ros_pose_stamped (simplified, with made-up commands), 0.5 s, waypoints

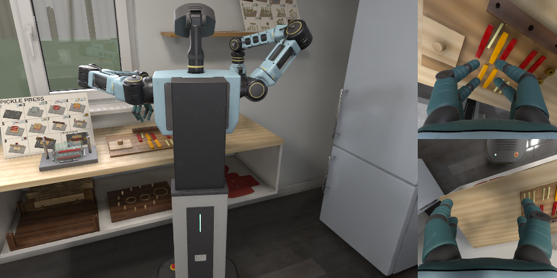R 348 -218 317, 0 0 -100, 0 100 0, 112, tips 19 -66 131, 19 66 131, -19 66 131, -19 -66 131. L 476 269 141, 0 1 -100, 67 -74 -1, 25, tips 19 21 131, 19 -20 131, -19 -21 131, -19 20 131. Base. Camera -1097 62 656, 92 -9 -38, -10 -100 1
right_pose: {position: {x: 0.3480, y: -0.2185, z: 0.3169}, orientation: {x: 0.000, y: -1.000, z: 0.000, w: 0.001}}
right_gripper: {position: 0.1117}
right_thumb: {thumb_x: 0.0186, thumb_y: -0.0659, thumb_z: 0.1312}
right_index: {index_x: 0.0186, index_y: 0.0657, index_z: 0.1312}
right_middle: {middle_x: -0.0186, middle_y: 0.0657, middle_z: 0.1312}
right_ring: {ring_x: -0.0186, ring_y: -0.0657, ring_z: 0.1312}
left_pose: {position: {x: 0.4764, y: 0.2687, z: 0.1406}, orientation: {x: -0.933, y: -0.360, z: 0.000, w: 0.005}}
left_gripper: {position: 0.0248}
left_thumb: {thumb_x: 0.0186, thumb_y: 0.0205, thumb_z: 0.1311}
left_index: {index_x: 0.0186, index_y: -0.0205, index_z: 0.1308}
left_middle: {middle_x: -0.0186, middle_y: -0.0210, middle_z: 0.1307}
left_ring: {ring_x: -0.0186, ring_y: 0.0204, ring_z: 0.1313}
base: {forward: 0.0000, left: 0.0000, turn_left: 0.000}

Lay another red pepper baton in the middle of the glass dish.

right_pose: {position: {x: 0.3481, y: -0.2190, z: 0.3167}, orientation: {x: 0.000, y: -1.000, z: 0.000, w: 0.001}}
left_pose: {position: {x: 0.5306, y: 0.1494, z: 0.0921}, orientation: {x: -0.989, y: -0.150, z: -0.002, w: -0.001}}
left_middle: {middle_x: -0.0186, middle_y: -0.0211, middle_z: 0.1307}
left_ring: {ring_x: -0.0186, ring_y: 0.0205, ring_z: 0.1312}
base: {forward: 0.0000, left: 0.0001, turn_left: 0.000}
